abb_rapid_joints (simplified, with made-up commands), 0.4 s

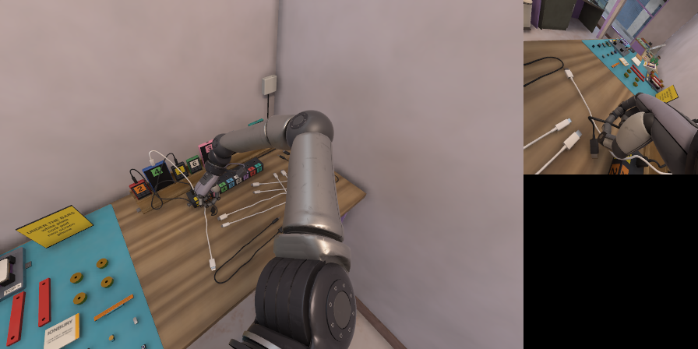R joints 138 70 8 84 -23 -59 -91, 415 -361 925, -13 6 -99, 41 91 0, 0, tips 15 31 91, 16 43 92, 5 38 53, -8 36 47. Torso joints 819. Base. Head -63 46. Camera 87 -75 1492, 31 -61 -72, -89 -45 0
MoveAbsJ [137.7,69.8,8.1,83.8,-23.4,-59.1,-91.3], v10, fine, tool0;
g_MoveTo 0.0;
Set_thumb [15.4,31.1,90.5];
Set_index [16.0,42.6,91.8];
Set_middle [5.4,37.8,52.7];
Set_ring [-8.3,36.0,47.1];
Set_torso [819.1];
Set_base [0.0,0.0,0.0];
Set_head [-63.1,46.3];

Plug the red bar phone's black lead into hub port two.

MoveAbsJ [146.3,66.0,5.5,97.4,-24.9,-52.8,-81.5], v200, fine, tool0;
Set_thumb [16.1,39.7,86.5];
Set_index [18.2,34.1,86.8];
Set_middle [5.4,37.8,52.6];
Set_ring [-8.2,35.2,47.3];
